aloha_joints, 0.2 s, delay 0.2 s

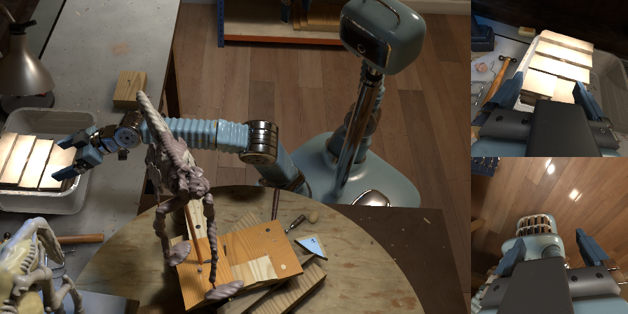R joints -21 10 3 67 -20 110 19, 425 -202 917, 0 0 -100, 0 -100 0, 94. L joints 1 -7 -40 83 -36 29 19, 389 725 915, 54 70 -47, 79 -61 1, 94. Torso joints 237. Camera -478 920 1933, 44 -42 -79, -67 -74 2
[0.018, -0.126, -0.695, 1.442, -0.627, 0.501, 0.335, 1.00, -0.373, 0.174, 0.050, 1.176, -0.348, 1.920, 0.324, 1.00, 0.237]

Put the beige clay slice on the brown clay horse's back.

[-0.077, -0.162, -0.849, 1.533, -0.503, 0.251, 0.150, 1.00, -0.373, 0.175, 0.050, 1.176, -0.348, 1.920, 0.324, 1.00, 0.237]
